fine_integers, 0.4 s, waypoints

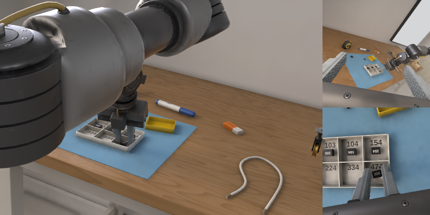R 660 -118 25, 38 6 -92, 17 -99 0, 21. L 508 321 288, 67 -74 -7, -69 -66 31, 110. Camera -209 -501 536, 87 29 -41, 36 -92 11
66030,-11840,2497,-30385,-2546,-6052,2135,50769,32118,28811,18150,-4749,14689,11000

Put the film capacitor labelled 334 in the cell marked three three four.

66043,-11814,1977,-30387,-2542,-6066,2135,50775,32132,28805,18149,-4750,14691,11000
